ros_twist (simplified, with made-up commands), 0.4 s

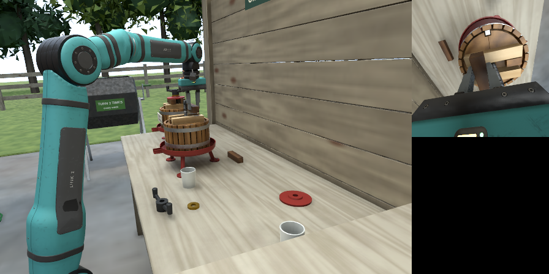R 715 238 273, 0 0 -100, -94 34 0, 27. Camera 2 -716 457, 61 75 -26, 77 -64 -5

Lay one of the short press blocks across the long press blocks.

twist: {linear: {x: -0.003, y: 0.003, z: -0.025}, angular: {x: 0.00, y: 0.00, z: 0.00}}
gripper: {position: 0.000}
